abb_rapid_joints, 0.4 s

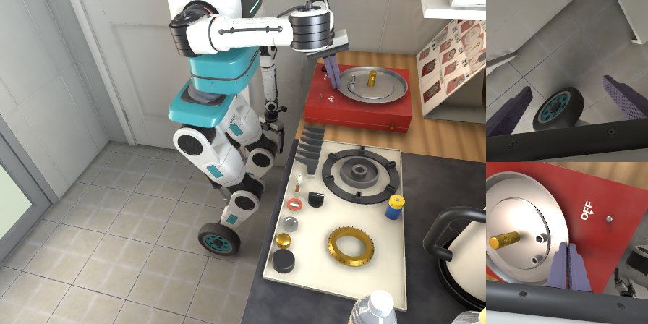R joints 99 9 -103 109 -104 77 3, 412 35 872, 31 6 -95, -94 -16 -31, 4. L joints 6 19 -96 22 108 -6 49, 100 319 288, -2 -6 -100, 88 -48 1, 128. Torso joints 319. Base. Camera 463 -1016 1512, -27 67 -69, 95 30 -8
T_ROB_R: MoveAbsJ [98.6,9.2,-102.6,109.2,-104.1,76.8,3.2], vmax, fine, tool0;
T_ROB_R: g_MoveTo 3.8;
T_ROB_L: MoveAbsJ [6.4,19.3,-95.5,21.5,108.0,-5.9,49.1], vmax, fine, tool0;
T_ROB_L: g_MoveTo 128.0;
Set_torso [318.7];
Set_base [0.0,0.0,0.0];

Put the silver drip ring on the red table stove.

T_ROB_R: MoveAbsJ [98.7,9.2,-102.6,109.4,-104.4,76.8,3.4], vmax, fine, tool0;
T_ROB_R: g_MoveTo 18.8;
T_ROB_L: MoveAbsJ [6.4,19.4,-95.6,21.6,108.0,-5.9,49.1], vmax, fine, tool0;
Set_base [-0.1,0.0,0.0];
